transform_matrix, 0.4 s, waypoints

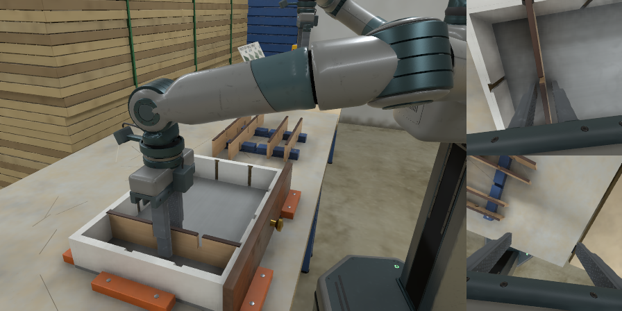R 412 -321 243, 0 0 -100, 0 -100 0, 128. L 711 508 31, 0 0 -100, -27 -96 0, 30. Base. Camera 561 974 426, 7 -91 -42, -100 -9 1
right matrix: 1.000 0.000 -0.003 0.412 0.000 -1.000 0.001 -0.321 -0.003 -0.001 -1.000 0.243; gripper: 0.128
left matrix: 0.964 -0.266 -0.004 0.711 -0.266 -0.964 0.001 0.508 -0.004 0.000 -1.000 0.031; gripper: 0.030
base: 0.000 0.000 0.000

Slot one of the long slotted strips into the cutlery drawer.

right matrix: 1.000 0.000 -0.002 0.411 0.000 -1.000 0.002 -0.321 -0.002 -0.002 -1.000 0.243
left matrix: 0.964 -0.266 -0.003 0.711 -0.266 -0.964 0.001 0.507 -0.003 0.000 -1.000 0.064
